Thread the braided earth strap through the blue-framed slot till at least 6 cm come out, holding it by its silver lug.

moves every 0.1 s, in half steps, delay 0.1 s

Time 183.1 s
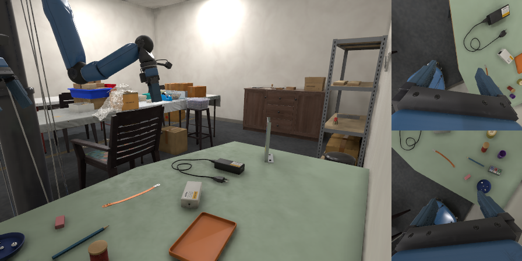C515 R382524394543590500502499400094e293499432 L457533491519598492531486406094e372503506

hold
B502502501
B505507503
B511514505
B516521508
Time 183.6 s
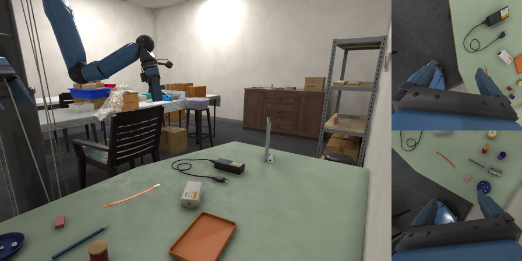C515 R386523394543590500503499400094e297499432 L460532492519598492532486406094e376503507

B521527510
B525532512
B529537514
B531540516
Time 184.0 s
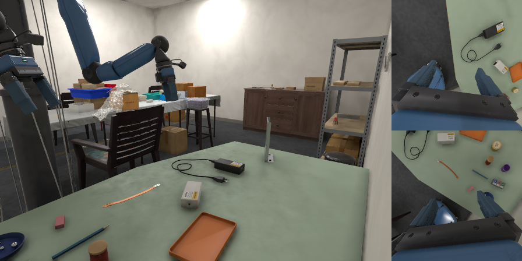C515 R405524396543590501506499400094e311499431 L476533496519598493535486407094e387503508

B533543517
B535545518
B536546518
B535546518
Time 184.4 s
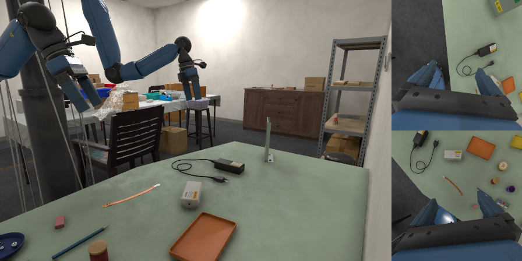C515 R438524401543590504512499401094e345499430 L503532506519598494540486410094e417503512

B534544517
B532541516
B529537514
B525533513
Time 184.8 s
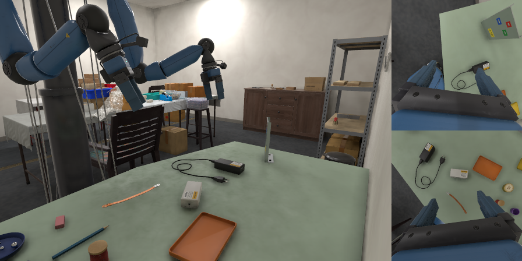C515 R466524407542591506517499401094e371499432 L526533515519598495545486412094e439503517

B521528511
B517522508
B512515506
B507508504
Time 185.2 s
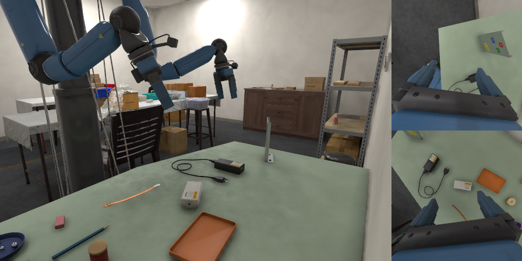C515 R480524411542591507519499402094e384499433 L537533520519598495547486413094e449503520

hold
hold
hold
hold
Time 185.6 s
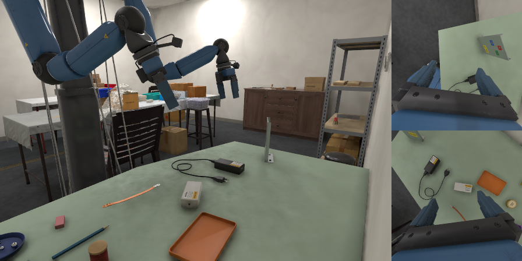C515 R481524411542590507520499402094e387499433 L538532520520598495547486413094e451503520

hold
hold
R500510500488486499500
R492522501476468498494
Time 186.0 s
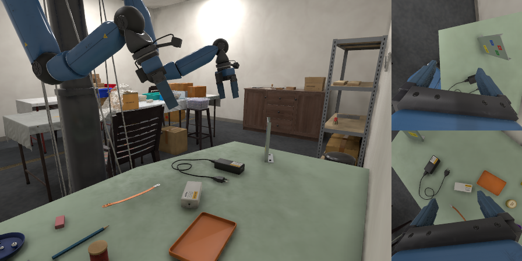C515 R482525411542591506524495403094e386499433 L538533521520598495548486413094e451503520

R486532501464452497500
R486538501455442493490
R488540503453438493500 L498498500
R490542505452436496496
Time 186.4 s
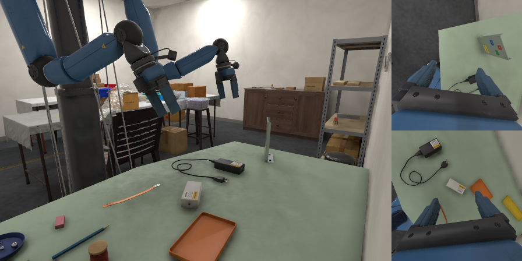C515 R479533411545589496559467427084e379501437 L538532520520598495547486413094e451503520

R490542505452436496500
R490542503454436495496
R488542503456434499500
R486542505456434501496
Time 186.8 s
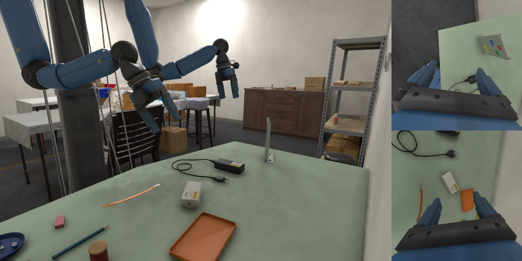C515 R477542412551585488583448479076e371503440 L538533520520598495547486413094e451503520

R486542507458432505500
R486542507461432509496
R486544507461432513500
R487544509461432515496
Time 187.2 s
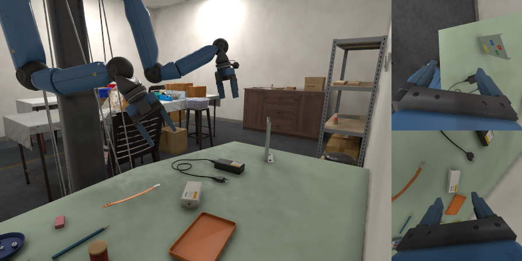C515 R474552414551585489581456539068e367504441 L538533520520598495547486413094e451503520

R485544509463430517500
R482544507465430517496
R484544505467430516500
R484544507469428518496
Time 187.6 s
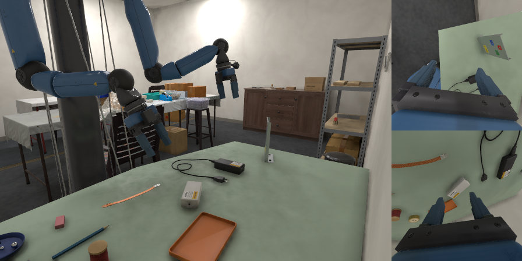C515 R471562415546589491551482584060e367504441 L538533520520598495547486413094e451503520

R485544509475428520500
R483544509480428522496
R483544509482426523500
R482542507486424525496
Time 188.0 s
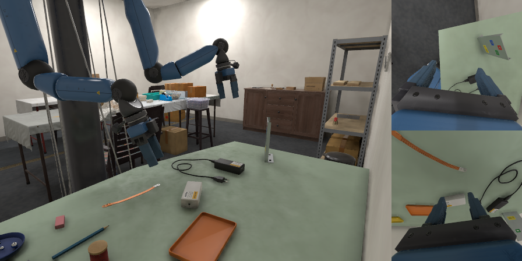C515 R467572418534594498499502600052e371503440 L538533520520598495547486413094e451503520

R481542507488426525500
R479542508488426527496
R479542508488424527500
R482540505488428525500
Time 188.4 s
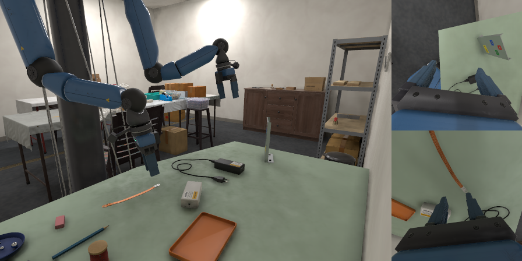C515 R463582419513599503444505583044e381501437 L538533520520598495547486413094e451503520

R484532503490442521500
R488522503493458517500
R492512503497476510500
R498504500498490504500
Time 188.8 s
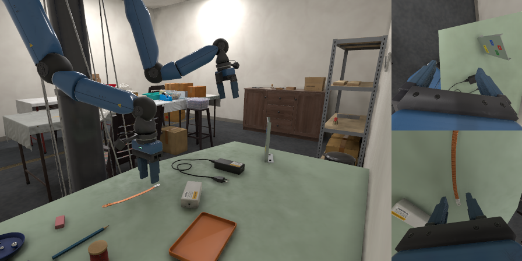C515 R460587420500600500420500559044e388498437 L538533520520598495547486413094e451503520

hold
hold
hold
R502508504500498500492
R504518506500498500482
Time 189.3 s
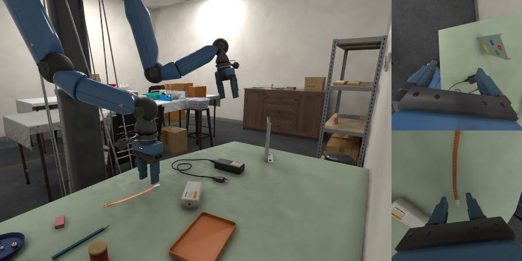C515 R460588420499600500419499558044e389498437 L538533520520598495547486413094e451503520

R509524507
R509528507500498500500
R506528506
R502524504
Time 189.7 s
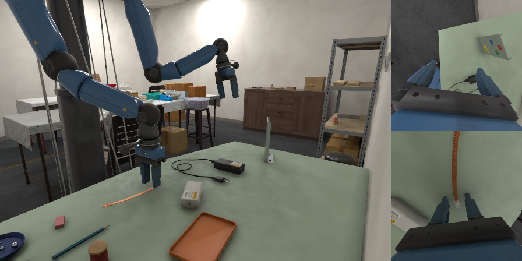C515 R462593421499600500418499557026e395496436 L538533520520598495547486413094e451503520

R500516502
R498510500
R498512500
hold
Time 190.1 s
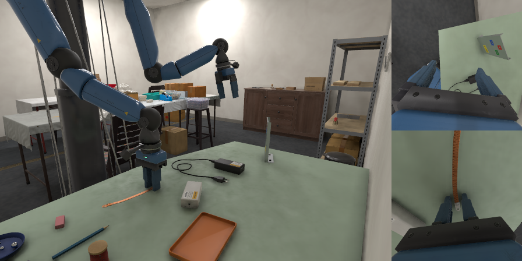C515 R462595422500600500418500557025e396495436 L538532521520598495547486413094e451503520

hold
R496520500
R494528500
hold
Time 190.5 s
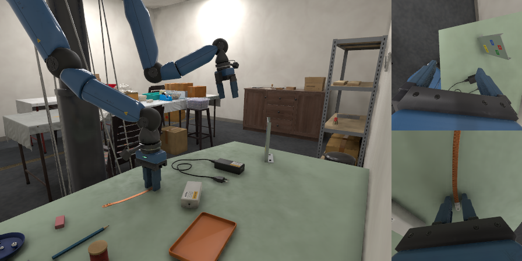C515 R462595422500600500418500557025e397494435 L537532521520598495547486413094e451502520

R494530500
hold
hold
R494540500
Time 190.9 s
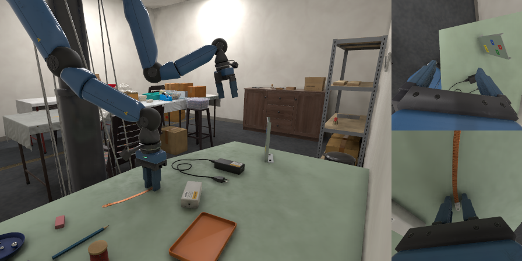C515 R462595422500600500418500557025e397495435 L537532521520598495547486413094e451503520

R492550501
R506504498 L508502495
hold
R510506495
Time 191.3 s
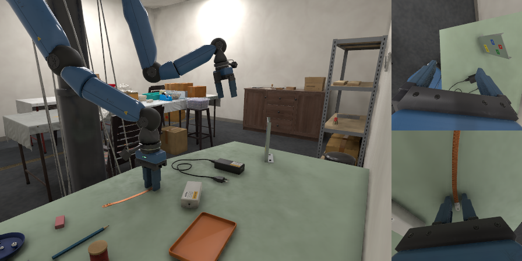C515 R462595422499600500418499557026e397495436 L537532521520598495547486413094e451503520

R502504498500500498500
hold
R502506498
R500518498
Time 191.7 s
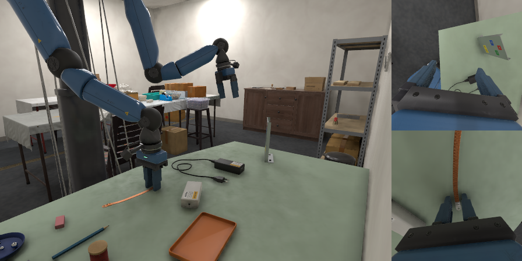C515 R463595422500600500418500557026e397495436 L537532521520598495547486413094e452503520

R496528498
R494530498
hold
hold
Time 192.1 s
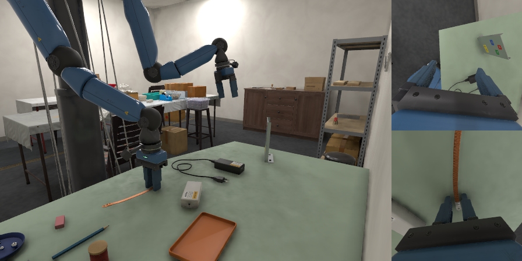C515 R463595422500600500418500557025e398494435 L537532521520598495547486413094e451502520

hold
R492548499
R490560497
R504504498
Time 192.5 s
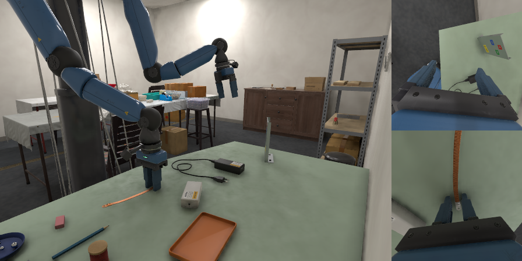C515 R463595422500600500418500557025e397494435 L537532521520598495547486413094e451503520

hold
hold
R502504498
hold
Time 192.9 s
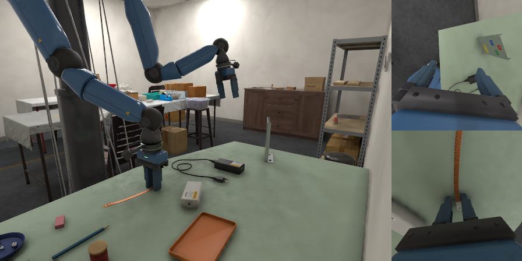C515 R463595421499600500418499557025e397495435 L538532520520598495547486413094e452503520

R502504498500500500493
R500504498
R498504496500500500474
hold
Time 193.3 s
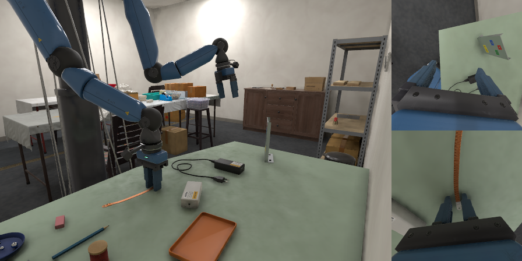C515 R463595421500600500418500557015e397494435 L538532521520598495547486413094e452503520

hold
R494504500 L498500500
hold
R494494502 L499502486498498498500
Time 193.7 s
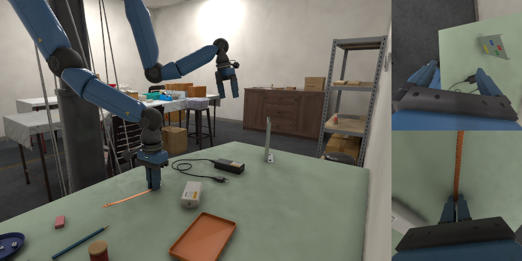C515 R464595421500600500418500557010e397494435 L538532521520598495547486413094e452503520

R496480504 L496508468496496496500
R502462502500500496500 L492512448492492495500
R504448500497498492500 L491514432489490493500
R508430493495498484500 L490516425487490493500
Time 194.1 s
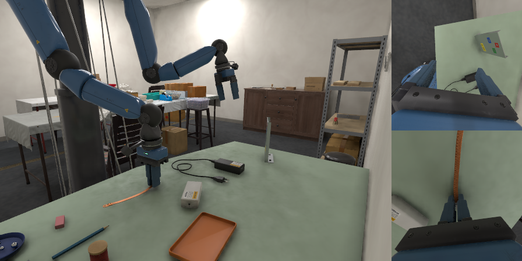C515 R464590421502600500418502557010e390498437 L537534512523597492551481416094e447503519

R511410487492496475500 L490516425487490493500
R511398483491494467500 L490518425487488493500
R512392479489494465500 L490516425487488493500
R514394475489496467500 L490518425485490493500
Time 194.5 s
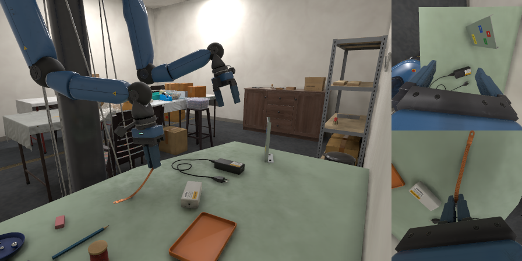C515 R466569419522597494418522553010e374503440 L535538495529595485557471423094e442504518

R514400471490496471500 L490518425485490493500
R515408465488496475500 L490516423485490493500
R515416459488496479500 L492516422485490493500
R516424451489498483500 L492518422486490495500
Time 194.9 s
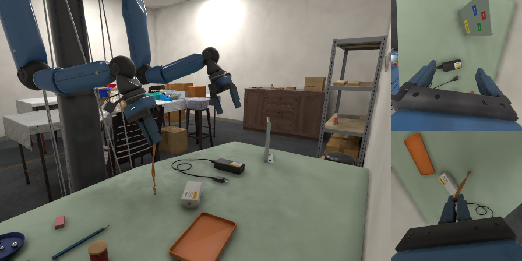C515 R469548412542590487423543548010e368504441 L533542478535591478561460431094e438504518

R519430438489498487500 L490518423486490495500
R521446428487498493500 L490516423486490495500
R522466422488500497500 L490516423486490495500
R521482428492500499500 L493514434486490495500
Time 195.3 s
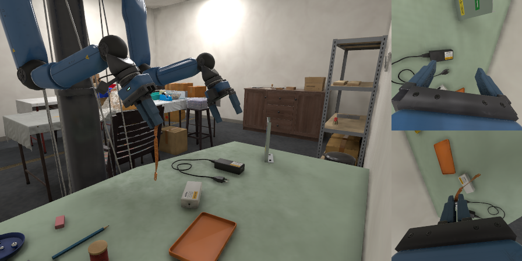C515 R473535398550585481426553542010e373503437 L530546461540587472564451441094e438504517

R516490443494500500500 L494510450490494495500
R509496463494502500500 L498504470494496496500
R503498486 L497502488
hold
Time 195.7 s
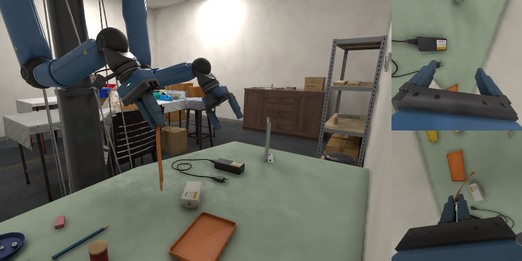C515 R476533387549584477427554540010e377502434 L529548451544584469566446448094e438504516

hold
hold
hold
hold
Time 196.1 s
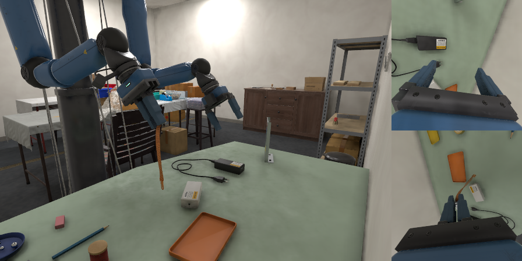C515 R476533387549584476427555540010e377502434 L529548452544584468566446448094e438504516

hold
hold
hold
hold
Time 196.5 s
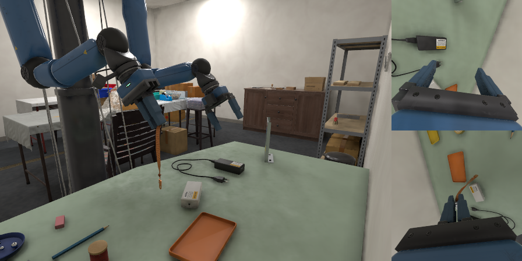C515 R476533387549584476427555540010e377502434 L529548451544584468566446448094e438504516

hold
hold
hold
hold
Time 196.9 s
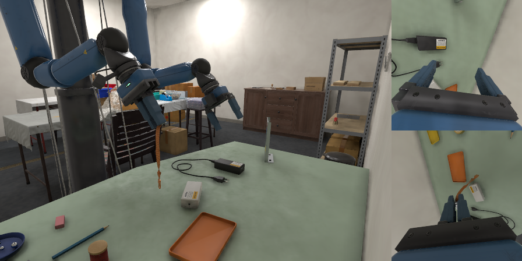C515 R476533387549584476427555540010e377502434 L529548451544584468566446448094e438504516

hold
B500504500
B499510500
L502500502 B499516500
